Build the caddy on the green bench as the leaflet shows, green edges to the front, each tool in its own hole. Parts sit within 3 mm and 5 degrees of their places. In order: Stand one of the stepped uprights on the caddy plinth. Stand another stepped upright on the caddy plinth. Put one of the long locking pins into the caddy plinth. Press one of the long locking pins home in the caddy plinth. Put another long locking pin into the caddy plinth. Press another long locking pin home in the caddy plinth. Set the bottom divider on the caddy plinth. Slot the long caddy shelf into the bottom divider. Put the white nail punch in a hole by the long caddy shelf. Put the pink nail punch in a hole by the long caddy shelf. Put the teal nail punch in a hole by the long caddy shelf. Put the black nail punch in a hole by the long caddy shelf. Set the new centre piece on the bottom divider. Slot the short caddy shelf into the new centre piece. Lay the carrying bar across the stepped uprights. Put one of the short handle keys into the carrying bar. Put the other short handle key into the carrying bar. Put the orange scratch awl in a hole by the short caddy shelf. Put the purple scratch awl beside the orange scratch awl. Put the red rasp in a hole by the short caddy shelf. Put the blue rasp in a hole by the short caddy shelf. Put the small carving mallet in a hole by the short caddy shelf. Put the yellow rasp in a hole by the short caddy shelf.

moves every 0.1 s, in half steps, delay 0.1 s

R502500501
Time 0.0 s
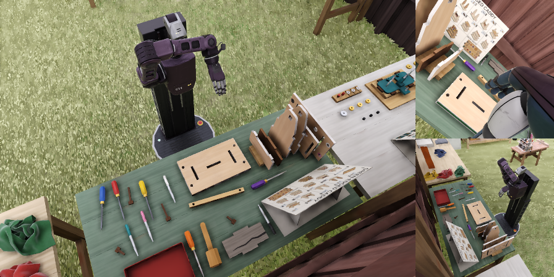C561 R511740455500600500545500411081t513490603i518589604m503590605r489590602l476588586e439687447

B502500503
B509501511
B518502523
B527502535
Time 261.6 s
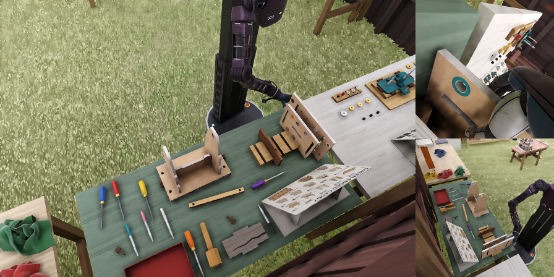C561 R619807466541521411587521545038t513514605i517565606m504564605r489565602l476567592e540742476

Rt500506500i500494500m500496500r500495500l500494500
hold
Rt500506500i500494500m500496500r500495500l500494500
Rt500505500i500494500m500496500r500495500l500495500
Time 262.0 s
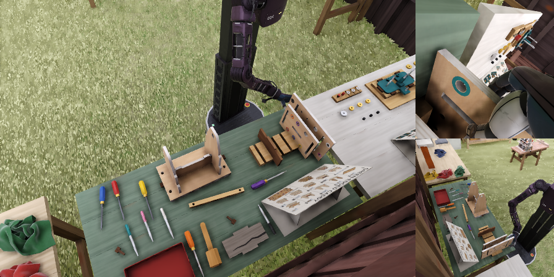C561 R619806466541521411587521545028t513519605i517559606m504561605r489561602l476561592e540742476

Rt500505500i500494500m500496500r500495500l500495500
Rt500505500i500494500m500496500r500495500l500495500
Rt500504500i500494500m500496501r500495500l501495500
Rt500505500i500494500m500496501r500495500l501495500
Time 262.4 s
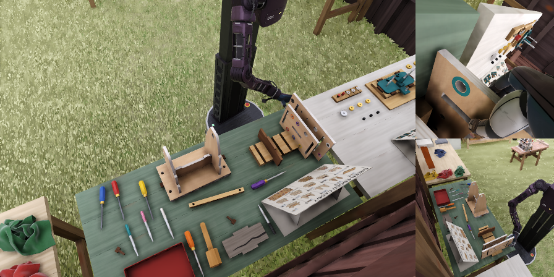C561 R619806466541521411587521545017t513525605i517552606m504556605r489555602l476555592e540742476

Rt500505500i500493500m500495500r500495500l500495500
Rt500501499i500498499m500494499r500495500l500495500
Rt500500499m500494499r500495500l500495500
Rm500495500r500495500l500495500
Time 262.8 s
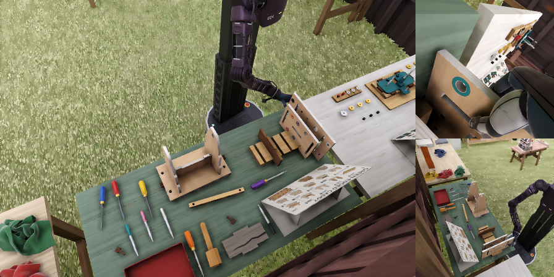C561 R619806466541521411587521545011t513525605i518549606m504550605r489548602l477549592e540742476

Rm500495501r500495500l500496500
Rm500495500r500496500l500497500
Rt500507499i500497499m500499499
Rt502521492i500489496m500496496
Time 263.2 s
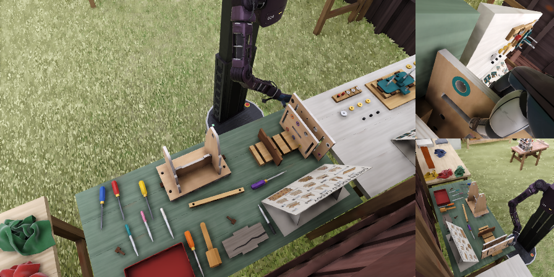C561 R619807466541521411587521545010t513525605i517549605m504545606r489543602l477544592e540742476

Rt504533484i499483493m500492495
Rt504535481i499481491m500490495r501495497
Ri499480491m501489495r501493496l500499500
Ri500479490
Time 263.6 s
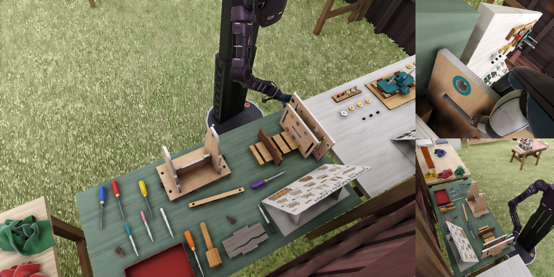C561 R619807466541521411587522545006t513529604i516548605m502546605r489543602l477544592e540742476

Rm501489494
Ri500480490r502494498
hold
hold
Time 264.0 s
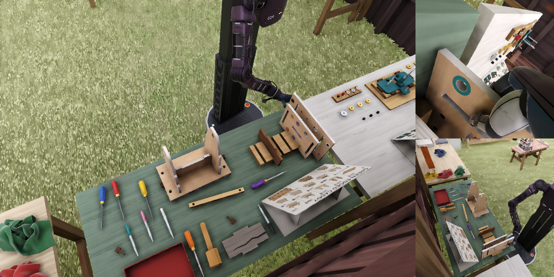C561 R619806466541521411587522545005t514528604i518548605m501545605r489542602l477543592e540742476

hold
R501500503
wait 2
R487500530t502534481r501494497
R476500557
R464502580
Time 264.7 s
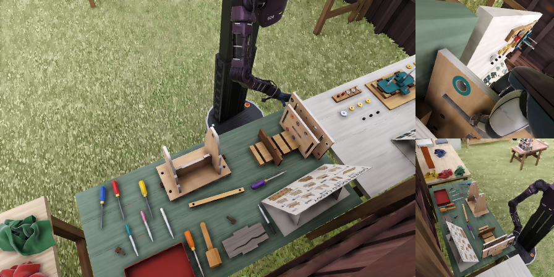C561 R616807473541521411587522545005t514528604i517548605m501545605r490542602l477543592e538743477

R461502588
R459502591e479518534
R463496587501500498500
R472474569510500503500t501534482m503489494
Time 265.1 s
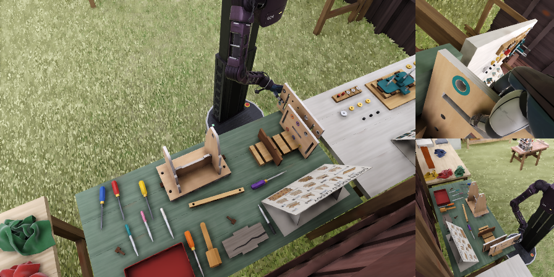C561 R608806490541522411587521545005t514528604i518548605m501544605r490542602l477543592e533747484

R482450545519500507500
R493428519526500511500
R501416503528500512500e477462448
R506412492529500514500
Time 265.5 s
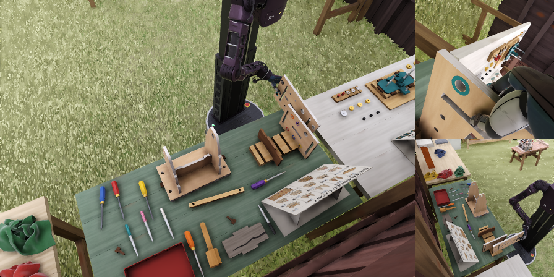C561 R606795493539538416585520548005t514528604i518548605m501544605r490542602l477543592e526742478

R509416487529500514500
R513420479530500513500
R514424476530500513500
R515426474531500513500e514440440
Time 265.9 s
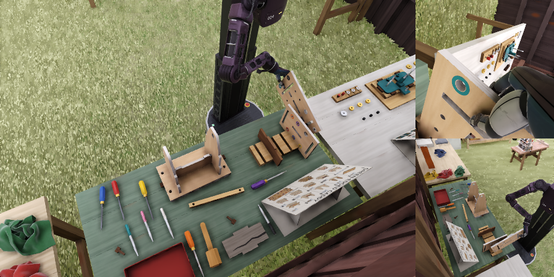C561 R608780490535558426583517552005t514528604i518548605m501544605r490542602l477543592e525733467

R516426472530500515500
R519432467530500515500t500534481m503488493
R521436462530500515500
R524444452530500515500m502489494
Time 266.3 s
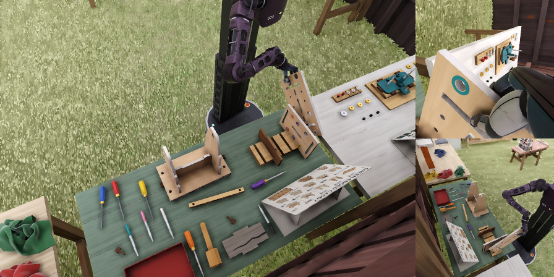C561 R611767483528575440581514556006t514528604i518547605m506545605r490542602l477543592e529719456

R527446446530500515500m498493496
R529450443530502515500m497493497
R529452443530502515500
R530456441531502513500t500534482m500490495
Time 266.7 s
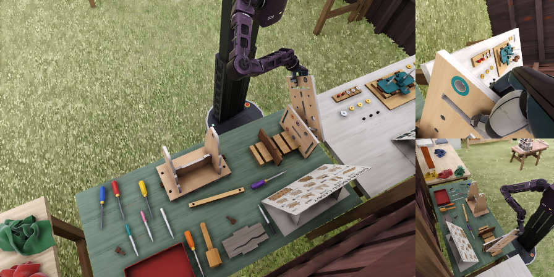C561 R616757472520588457580511559006t513528604i517548605m504545605r490542602l477543592e532702448

R530460439531500513500
R531464437530500515500
R531468437530502515500
R529472443529502514500
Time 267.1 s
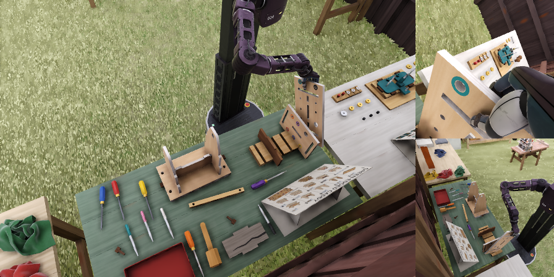C561 R623750458509597480580505560006t513528604i517547605m504545605r490542602l477543592e537691445

R525478454528500512500
R518486469526500511500e533500501
R511494483524500510500
R507498490521500511500
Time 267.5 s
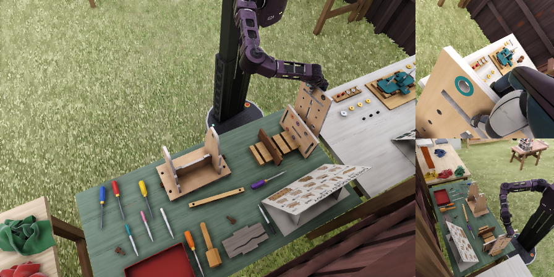C561 R626748452502600498579500561006t513528604i517547605m504545605r490542603l477543592e543691445

R506500492521500511500
R506500492521500511500
R506500492521500511500
R505502494518500509500
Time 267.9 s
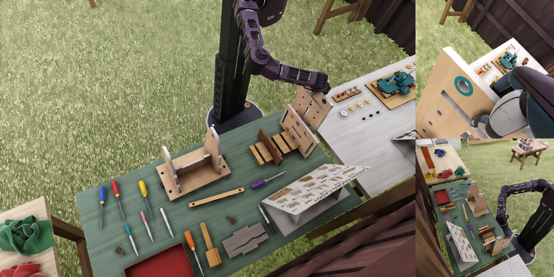C561 R626749450495599512579497561006t513528604i517547605m504545605r490542602l477543592e549694446

R504502496514500507500
R503506499508500506500
R501506503
R501508503
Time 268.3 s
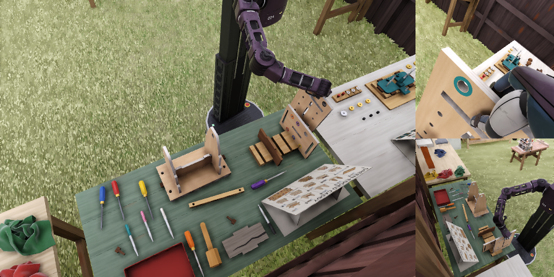C561 R627750449491598519579495560006t513528604i517547605m504545605r490542602l477543592e553696447

R499510502
R500510500
hold
R503510499
